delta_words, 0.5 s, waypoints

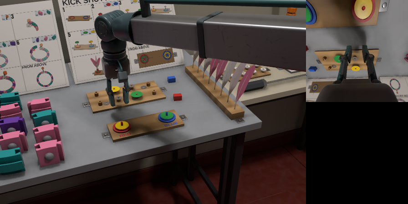R -116 535 876, 0 100 0, -94 0 -33, 29. Base. Camera 585, -1 53 85, 100 3 0

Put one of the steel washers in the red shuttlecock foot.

R left 8 down 18 away 56 tipaway 0 open 1 B500500500
